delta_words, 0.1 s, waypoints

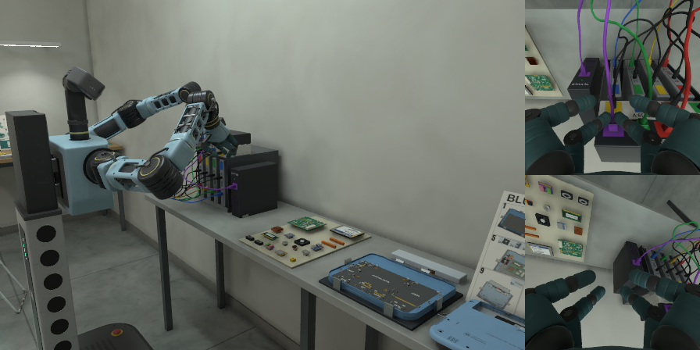R -126 267 1375, 28 85 45, -85 0 53, 36, tips 19 -26 111, 19 26 111, -19 18 131, -19 -19 131. L -213 269 1618, 28 94 20, -61 1 79, 37, tips 19 27 111, 19 -26 111, -19 -8 128, -19 9 129. Base. Camera 1324, 0 24 97, 100 1 0

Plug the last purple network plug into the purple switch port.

R right 2 down 1 away 1 tipaway 0 open 1t500500500i500500500m500500499r500500500 L right 8 down 2 away 7 tipaway 1 open 1t500500500i500499501m500518490r500481490 B500500500
